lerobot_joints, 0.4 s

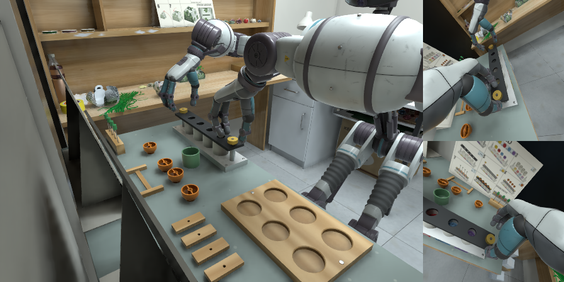R joints -38 82 88 136 71 -74 48, 550 -438 107, 1 0 -100, 99 -13 1, 61, tips 21 16 153, 34 97 155, 9 98 154. L joints 136 29 -91 117 97 -52 4, 577 -143 105, 0 -1 -100, -10 99 -1, 42, tips 25 -27 153, 34 -89 155, 9 -89 154. Torso joints 267. Camera 1020 336 408, -55 -71 -45, -79 62 -2
{"right_j1.pos": -38.4, "right_j2.pos": 81.7, "right_j3.pos": 88.0, "right_j4.pos": 136.5, "right_j5.pos": 70.6, "right_j6.pos": -73.7, "right_j7.pos": 47.8, "right_grip.pos": 51, "right_thumb_x.pos": 20.6, "right_thumb_y.pos": 16.5, "right_thumb_z.pos": 153.0, "right_index_x.pos": 33.5, "right_index_y.pos": 97.5, "right_index_z.pos": 154.8, "right_middle_x.pos": 9.1, "right_middle_y.pos": 97.7, "right_middle_z.pos": 154.3, "left_j1.pos": 136.0, "left_j2.pos": 29.4, "left_j3.pos": -91.0, "left_j4.pos": 116.7, "left_j5.pos": 96.6, "left_j6.pos": -52.3, "left_j7.pos": 4.0, "left_grip.pos": 35, "left_thumb_x.pos": 24.8, "left_thumb_y.pos": -26.7, "left_thumb_z.pos": 153.0, "left_index_x.pos": 33.8, "left_index_y.pos": -89.0, "left_index_z.pos": 154.7, "left_middle_x.pos": 9.0, "left_middle_y.pos": -88.8, "left_middle_z.pos": 153.5, "t1.pos": 267.2}

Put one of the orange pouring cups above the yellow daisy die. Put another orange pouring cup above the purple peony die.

{"right_j1.pos": -38.0, "right_j2.pos": 92.2, "right_j3.pos": 86.8, "right_j4.pos": 127.7, "right_j5.pos": 74.2, "right_j6.pos": -69.8, "right_j7.pos": 40.8, "right_grip.pos": 50, "right_thumb_x.pos": 21.6, "right_thumb_y.pos": 18.2, "right_thumb_z.pos": 153.4, "right_index_x.pos": 33.5, "right_index_y.pos": 97.8, "right_index_z.pos": 154.8, "right_middle_x.pos": 9.2, "right_middle_y.pos": 97.9, "right_middle_z.pos": 154.2, "left_j1.pos": 138.7, "left_j2.pos": 30.7, "left_j3.pos": -92.7, "left_j4.pos": 113.1, "left_j5.pos": 91.6, "left_j6.pos": -52.8, "left_j7.pos": 15.6, "left_grip.pos": 50, "left_thumb_x.pos": 21.8, "left_thumb_y.pos": -17.7, "left_thumb_z.pos": 153.0, "left_index_x.pos": 33.8, "left_index_y.pos": -98.0, "left_index_z.pos": 154.7, "left_middle_x.pos": 9.1, "left_middle_y.pos": -97.9, "left_middle_z.pos": 154.5, "t1.pos": 268.2}
